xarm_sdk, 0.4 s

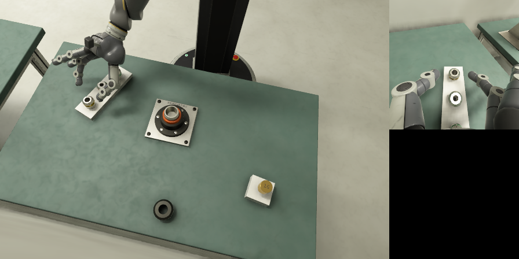R 508 -454 93, 65 -47 -60, -57 -82 3, 66, tips 0 -46 176, 30 125 157, 0 43 178, -30 124 157. Camera 934 -149 765, -40 3 -92, -2 100 5
arm.set_servo_cartesian([508.5, -454.3, 92.9, 176.8, -53.2, -32.1])
arm.set_gripper_position(366)
arm.move_thumb(0.0, -45.6, 175.7)
arm.move_index(30.3, 124.7, 156.8)
arm.move_middle(0.0, 43.3, 178.4)
arm.move_ring(-30.3, 124.4, 156.9)

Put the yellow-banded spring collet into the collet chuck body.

arm.set_servo_cartesian([507.9, -458.9, 84.9, 176.3, -54.3, -32.3])
arm.set_gripper_position(365)
arm.move_thumb(0.0, -46.0, 175.7)
arm.move_index(30.3, 124.6, 156.9)
arm.move_middle(0.0, 43.2, 178.4)
arm.move_ring(-30.3, 124.6, 156.7)
